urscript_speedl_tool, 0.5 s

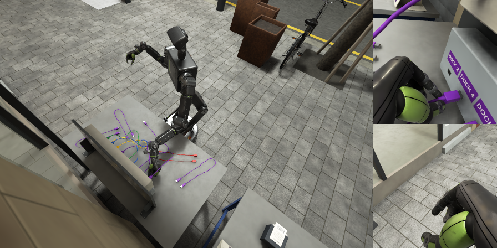R -491 1124 1501, -22 79 -57, -93 0 36, 18, tips 15 24 124, 15 70 125, 6 43 74, -10 40 66, -21 39 59. L -169 1256 393, -47 68 -57, -77 0 63, 0, tips 15 -37 124, 16 -56 126, 6 -43 75, -10 -40 66, -21 -39 60. Base. Camera 1310, 6 82 57, 100 -8 0

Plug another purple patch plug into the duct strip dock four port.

speedl(in_tool([-0.001, -0.001, -0.001, 0.00, 0.00, 0.00]), a=5) # right
rq_move(208) # right
set_thumb([0.000, 0.000, 0.000]) # right
set_index([0.000, 0.000, 0.000]) # right
set_middle([0.000, 0.000, 0.000]) # right
set_ring([0.000, 0.000, 0.000]) # right
set_little([0.000, 0.000, 0.000]) # right
speedl(in_tool([0.014, 0.006, 0.010, 0.00, 0.00, 0.00]), a=5) # left
rq_move(255) # left
set_thumb([0.001, -0.010, 0.000]) # left
set_index([0.002, 0.009, -0.001]) # left
set_middle([0.000, 0.000, -0.006]) # left
set_ring([0.000, 0.000, -0.005]) # left
set_little([0.002, 0.000, -0.006]) # left
set_base([0.000, 0.000, 0.000])
